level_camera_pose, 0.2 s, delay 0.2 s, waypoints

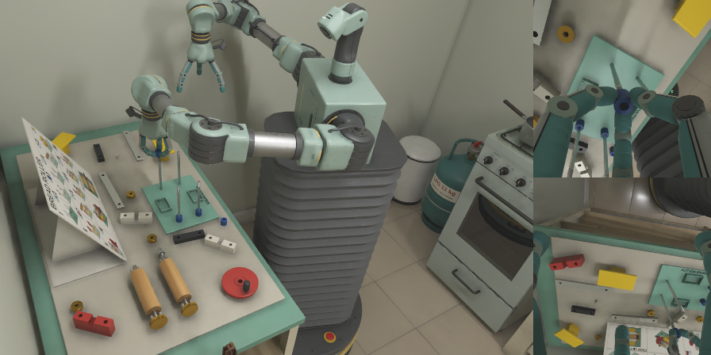R -154 748 1401, 0 100 0, 17 0 -99, 142, tips 0 -82 147, 71 41 147, -71 41 147. L -253 852 1134, 1 99 17, -1 -17 99, 14, tips 0 16 146, 13 -6 146, -13 -6 146. Base. Camera 1847, 6 63 77, 100 -9 0
R461687600500600500517500401142t500500500i500500500m500500500 L437713533501599517499483599014t500500500i500500500m500500500 B500500500

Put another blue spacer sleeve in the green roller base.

L437716533501599517499483599000t500485493i487509492m512510492
